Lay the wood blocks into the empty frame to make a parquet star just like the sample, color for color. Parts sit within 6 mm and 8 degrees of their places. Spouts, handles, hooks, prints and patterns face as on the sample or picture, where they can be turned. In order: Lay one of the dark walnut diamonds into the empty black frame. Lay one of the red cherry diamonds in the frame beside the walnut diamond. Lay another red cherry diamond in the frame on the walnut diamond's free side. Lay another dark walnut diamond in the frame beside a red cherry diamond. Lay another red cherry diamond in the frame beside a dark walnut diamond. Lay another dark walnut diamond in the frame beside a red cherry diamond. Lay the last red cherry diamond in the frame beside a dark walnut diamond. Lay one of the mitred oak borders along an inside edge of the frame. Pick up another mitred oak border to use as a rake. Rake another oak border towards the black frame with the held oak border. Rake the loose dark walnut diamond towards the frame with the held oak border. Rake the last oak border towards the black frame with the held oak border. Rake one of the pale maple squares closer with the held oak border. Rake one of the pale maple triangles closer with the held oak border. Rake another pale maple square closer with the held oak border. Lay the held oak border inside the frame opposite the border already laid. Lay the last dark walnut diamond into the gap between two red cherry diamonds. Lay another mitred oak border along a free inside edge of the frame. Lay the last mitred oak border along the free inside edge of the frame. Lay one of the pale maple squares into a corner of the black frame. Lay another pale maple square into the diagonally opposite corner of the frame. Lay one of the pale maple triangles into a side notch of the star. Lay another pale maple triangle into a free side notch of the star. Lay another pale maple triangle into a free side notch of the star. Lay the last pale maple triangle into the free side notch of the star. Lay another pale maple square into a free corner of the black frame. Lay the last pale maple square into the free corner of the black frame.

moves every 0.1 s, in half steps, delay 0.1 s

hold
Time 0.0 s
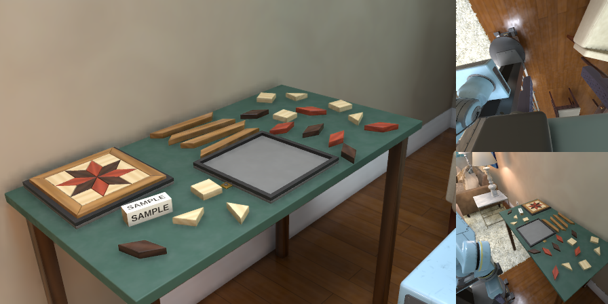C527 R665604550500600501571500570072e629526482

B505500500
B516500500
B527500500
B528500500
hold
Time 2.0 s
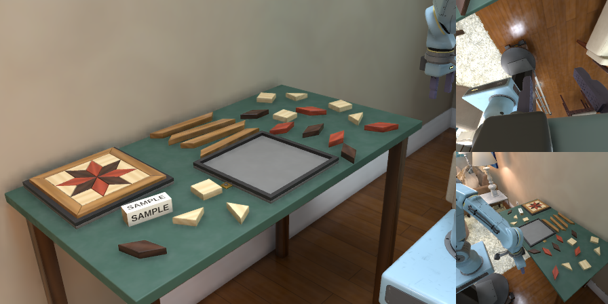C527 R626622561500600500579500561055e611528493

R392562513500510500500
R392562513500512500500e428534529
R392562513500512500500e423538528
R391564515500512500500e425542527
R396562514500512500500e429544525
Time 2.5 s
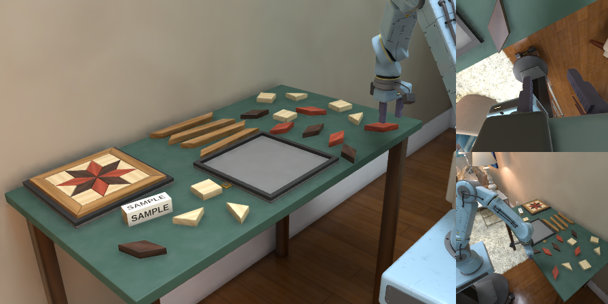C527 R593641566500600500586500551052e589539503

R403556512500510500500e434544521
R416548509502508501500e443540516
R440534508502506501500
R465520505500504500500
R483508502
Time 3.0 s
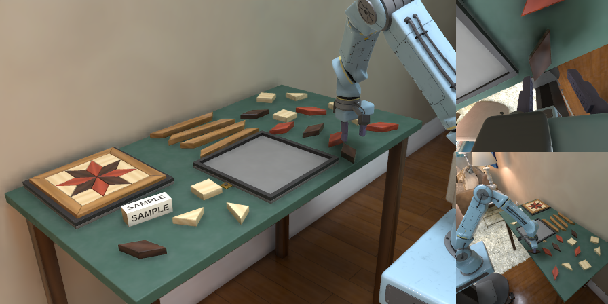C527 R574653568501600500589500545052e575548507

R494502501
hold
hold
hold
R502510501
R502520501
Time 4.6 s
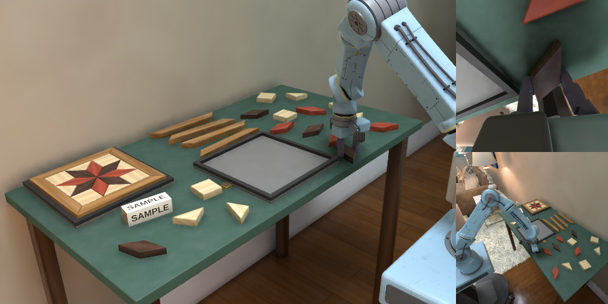C527 R573664568500600500590500544040e573554512

hold
hold
R497492500500496500490
R493484497500492500500
R478470490500482500500
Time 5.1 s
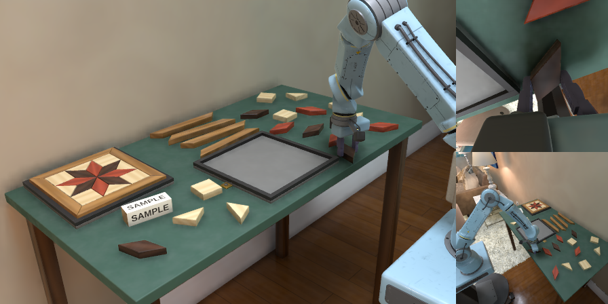C527 R573662568500600500588500547040e573553511

R460464483500472500500
R438468475500456500500
R424480470500444500500
R417490466499440502500
R415494465499438502500e479504478
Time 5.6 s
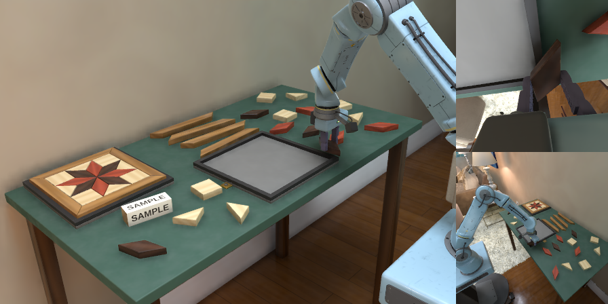C527 R558656562500600500565500576040e572549505

R415496465500436500500e476506478
R415496465500436500500
R427498469500446500500
R439498474500454500500
R458498482500468500500
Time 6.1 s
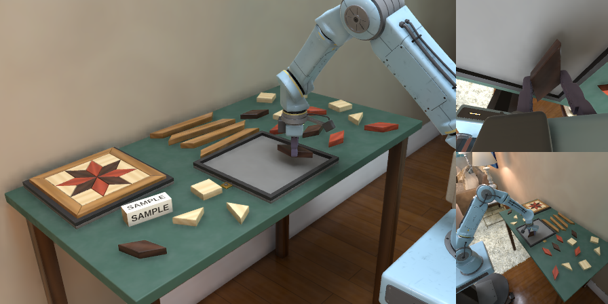C527 R536655553500600500514500599040e567550500

R475498490500482503500
R488500496500492503500
R498500499500498500500
R500500500
hold
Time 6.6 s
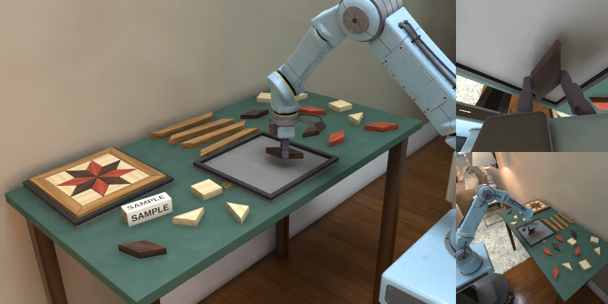C527 R531654551500600500501500600040e566551500

hold
R502506501
R503512500
R501520498
R501524498
R500524500
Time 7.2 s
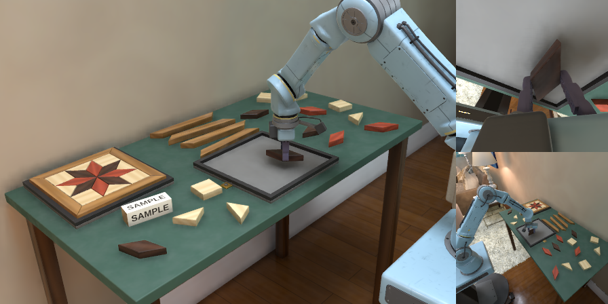C527 R531657551500600500501500600040e565552500

R500520500500498500500
R500514500
R500508500
R500504500
hold
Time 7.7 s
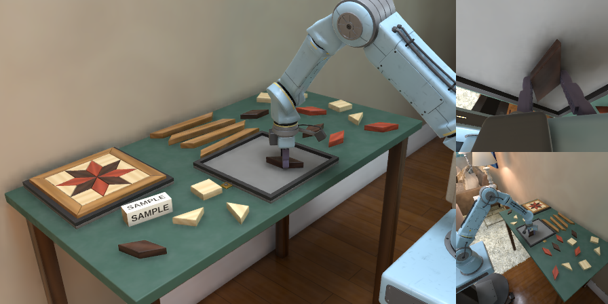C527 R531662551500600500500500600040e564554502

hold
hold
R500500500500500500510
R500500500500500500505
hold
hold
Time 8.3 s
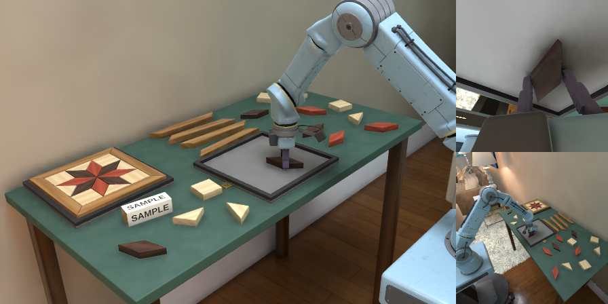C527 R531662551500600500500500600045e564555502

R500494500
R500488500
R504480501
R511472506500498500500
R525474520500492500500
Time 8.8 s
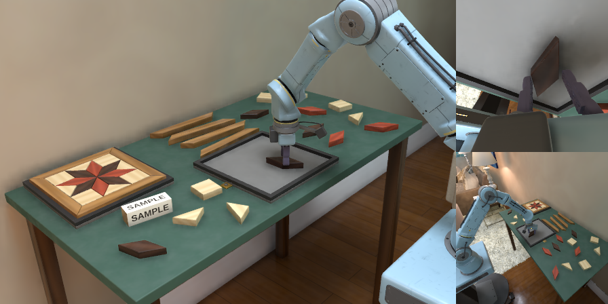C527 R532659551500600500500500600045e565553501

R542486537500484500500
R561496555500480500508
R576500569500474500500e540500545
R583500575500472500500
R587500577500470500500
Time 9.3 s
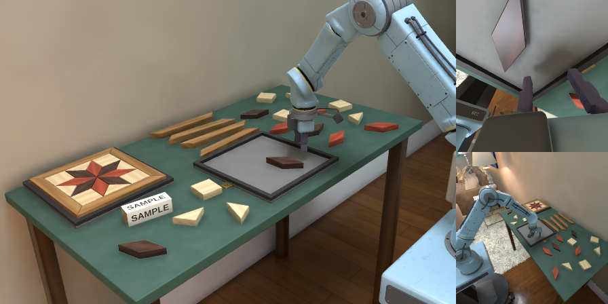C527 R547656565500600500482500598053e573551509

R587500577500470500500
R587500577500470500500
R580502572500474500500
R571502562500478500500
R553504546500482500500
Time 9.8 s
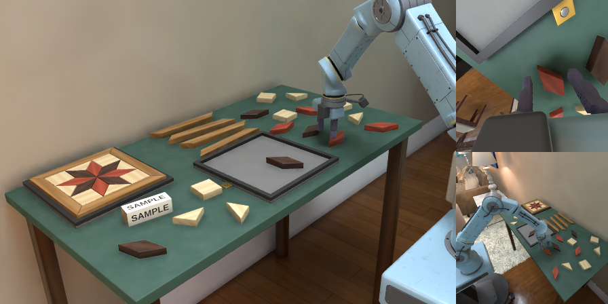C527 R570656585500600500456500590053e589554524

R535506530500488500500
R519506518500494500500
hold
hold
hold
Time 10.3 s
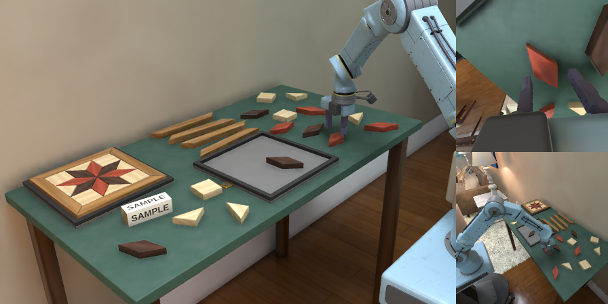C527 R577657591500600500449500586053e594556529

R500500500
R500502500
R500506500
R500514500
R500522500
R498530499e489514507
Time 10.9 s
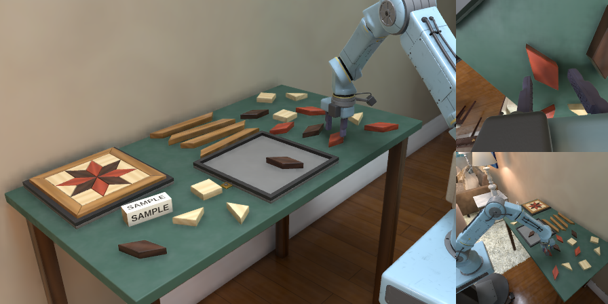C527 R577659591500600500449500586053e594557530

R498526499502498501500
R498516499502498501479
R503506500
hold
hold
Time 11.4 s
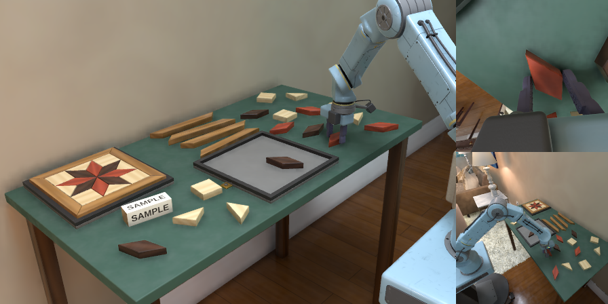C527 R577664591500600500449499586041e593559532

hold
hold
hold
R500494500
R497484497500498500500
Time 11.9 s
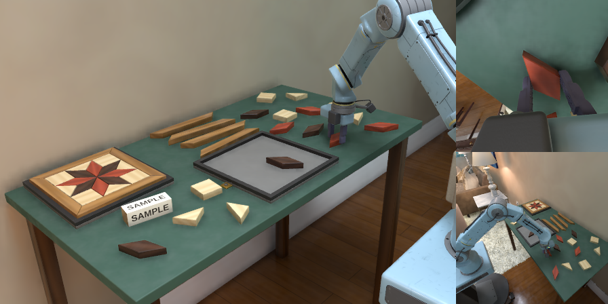C527 R577664591500600500449499586040e593559532

R486468489500492500500
R470458476500484500500
R451460458500472500500
R437474441500460500500
R423488430498454499500
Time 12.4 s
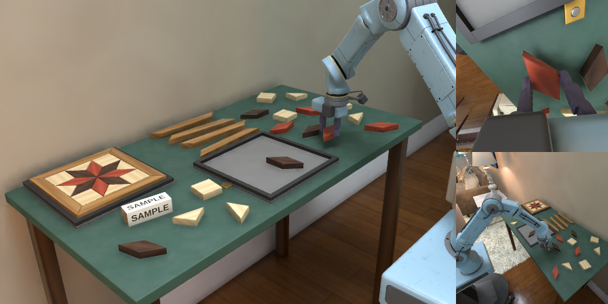C527 R569655584499600500435499576040e592554526

R415496424498450499500
R415500424500448500500
R415498424500448500500e465490464
R413498423500448500500e461494466
R415502424500450500500e465498470
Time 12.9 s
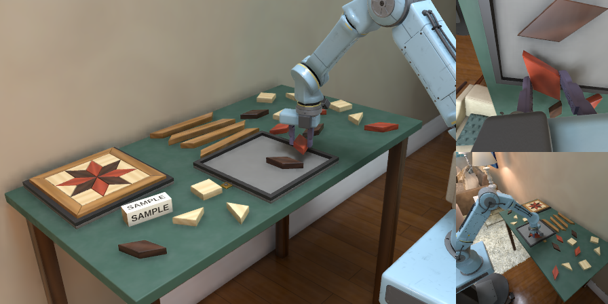C527 R546654563500600500407500537040e584549516

R425502434499456502500e470502476
R439504445499462502500e475504483
R456506462500474500500e482506491
R475508477500484500500e487506497
R488506490
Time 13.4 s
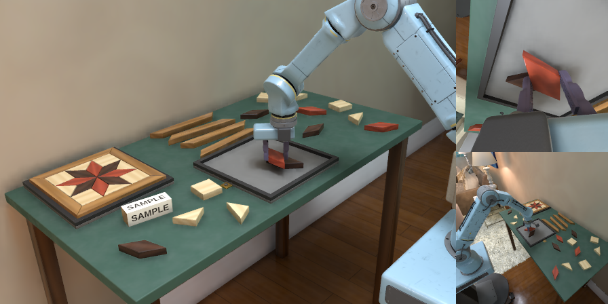C527 R529656548500600500400500502040e576550510

hold
hold
hold
hold
R503508500
R504516498
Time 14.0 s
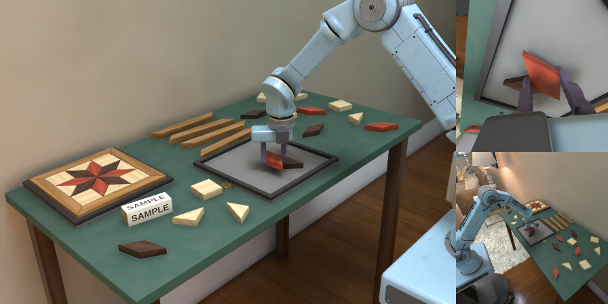C527 R528656548500600500400500501040e576550510

R503524500
R502524501
R503520503
R502512501
R500506500
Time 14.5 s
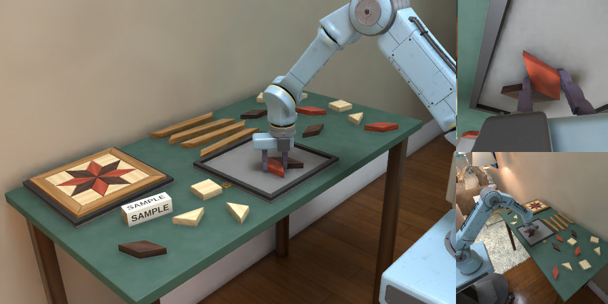C527 R529662548500600500400500501040e574553512

R500502500
hold
hold
R500500500500500500510
R500500500500500500505
hold
